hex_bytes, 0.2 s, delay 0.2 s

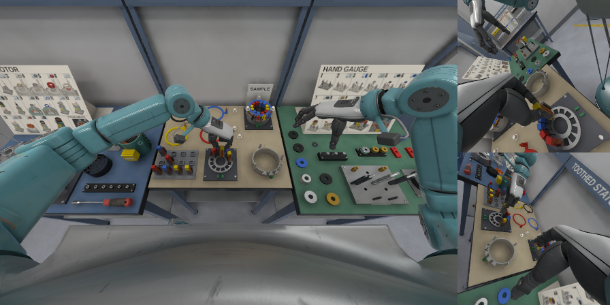R 253 360 279, 0 100 0, -71 0 71, 96, tips 15 -12 123, 21 106 124, 4 106 125. L -23 464 299, -1 100 0, -100 -1 -1, 2, tips 15 -33 124, 16 -57 126, 7 -44 63. Base. Camera 613, 0 86 51, 100 0 0

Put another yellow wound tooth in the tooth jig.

8008008008008008000008008008008008008008008008008057EA9227EE7F3895FF0800800800800800800800800800800800800
